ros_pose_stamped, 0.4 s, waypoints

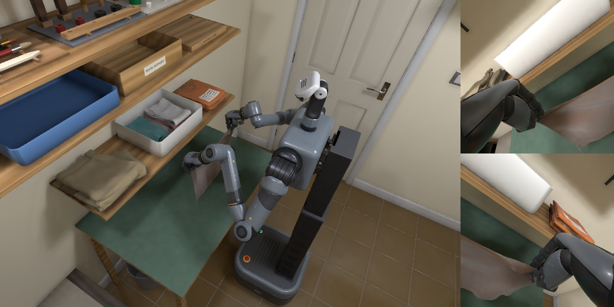R 473 -139 313, 10 -2 -99, 98 -18 10, 0, tips 16 32 123, 24 50 125, 6 49 126, -13 48 121. L 480 227 313, 11 0 -99, -99 -8 -11, 0, tips 14 -47 120, 24 -48 123, 6 -60 124, -13 -50 121. Base. Camera -58 998 1365, 29 -64 -71, -88 -47 7
right_pose: {position: {x: 0.4732, y: -0.1388, z: 0.3134}, orientation: {x: 0.766, y: 0.641, z: 0.034, w: 0.040}}
right_gripper: {position: 0.0005}
right_thumb: {thumb_x: 0.0163, thumb_y: 0.0324, thumb_z: 0.1228}
right_index: {index_x: 0.0237, index_y: 0.0496, index_z: 0.1247}
right_middle: {middle_x: 0.0056, middle_y: 0.0491, middle_z: 0.1255}
right_ring: {ring_x: -0.0126, ring_y: 0.0476, ring_z: 0.1206}
left_pose: {position: {x: 0.4803, y: 0.2268, z: 0.3133}, orientation: {x: -0.733, y: 0.678, z: -0.039, w: 0.036}}
left_gripper: {position: 0.0000}
left_thumb: {thumb_x: 0.0137, thumb_y: -0.0473, thumb_z: 0.1198}
left_index: {index_x: 0.0236, index_y: -0.0484, index_z: 0.1232}
left_middle: {middle_x: 0.0056, middle_y: -0.0601, middle_z: 0.1244}
left_ring: {ring_x: -0.0129, ring_y: -0.0502, ring_z: 0.1206}
base: {forward: 0.0000, left: 0.0000, turn_left: 0.000}

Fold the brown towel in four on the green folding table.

right_pose: {position: {x: 0.4364, y: -0.1387, z: 0.3107}, orientation: {x: 0.769, y: 0.637, z: -0.031, w: -0.039}}
right_gripper: {position: 0.0000}
right_thumb: {thumb_x: 0.0211, thumb_y: 0.0644, thumb_z: 0.1087}
right_index: {index_x: 0.0217, index_y: 0.0287, index_z: 0.1145}
right_middle: {middle_x: 0.0056, middle_y: 0.0372, middle_z: 0.1188}
right_ring: {ring_x: -0.0127, ring_y: 0.0475, ring_z: 0.1206}
left_pose: {position: {x: 0.4427, y: 0.2280, z: 0.3106}, orientation: {x: -0.733, y: 0.678, z: 0.034, w: -0.040}}
left_thumb: {thumb_x: 0.0207, thumb_y: -0.0691, thumb_z: 0.1083}
left_index: {index_x: 0.0221, index_y: -0.0330, index_z: 0.1151}
left_middle: {middle_x: 0.0056, middle_y: -0.0506, middle_z: 0.1199}
left_ring: {ring_x: -0.0129, ring_y: -0.0501, ring_z: 0.1206}
